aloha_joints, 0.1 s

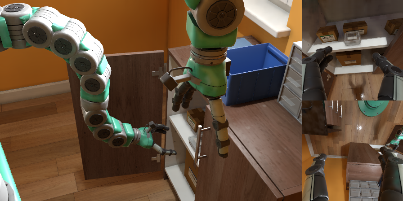R joints 24 4 1 22 -2 27 -110, 488 -420 617, 0 0 -100, 8 100 0, 126, tips 0 -75 146, 12 74 147, -12 74 147. L joints 6 30 -21 25 25 -24 84, 739 50 75, 88 -17 -44, -26 -95 -16, 98, tips 0 58 146, 12 -57 147, -12 -57 147. Camera 145 -816 1056, 41 69 -60, 86 -51 0
[0.099, 0.519, -0.372, 0.432, 0.429, -0.416, 1.473, 0.78, 0.000, 0.058, 0.146, 0.012, -0.057, 0.147, -0.012, -0.057, 0.147, 0.420, 0.077, 0.017, 0.381, -0.034, 0.463, -1.917, 1.00, 0.000, -0.075, 0.146, 0.012, 0.074, 0.147, -0.012, 0.074, 0.147]

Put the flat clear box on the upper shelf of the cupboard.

done
